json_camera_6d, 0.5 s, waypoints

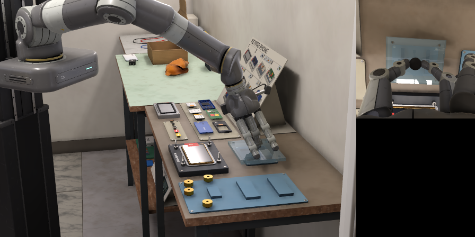R 242 66 1868, 36 87 35, 16 31 -94, 24, tips 0 -26 175, 30 119 162, 0 22 177, -30 119 162. Camera 1523, -2 -95 -32
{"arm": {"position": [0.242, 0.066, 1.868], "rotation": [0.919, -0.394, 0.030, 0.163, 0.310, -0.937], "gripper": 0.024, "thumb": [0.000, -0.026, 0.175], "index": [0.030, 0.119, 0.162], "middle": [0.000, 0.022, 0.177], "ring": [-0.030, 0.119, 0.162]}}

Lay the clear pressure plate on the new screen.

{"arm": {"position": [0.239, 0.039, 1.858], "rotation": [0.919, -0.394, 0.030, 0.163, 0.309, -0.937], "gripper": 0.009, "thumb": [0.000, -0.001, 0.165], "index": [0.030, 0.105, 0.172], "middle": [0.000, -0.014, 0.160], "ring": [-0.030, 0.107, 0.170]}}
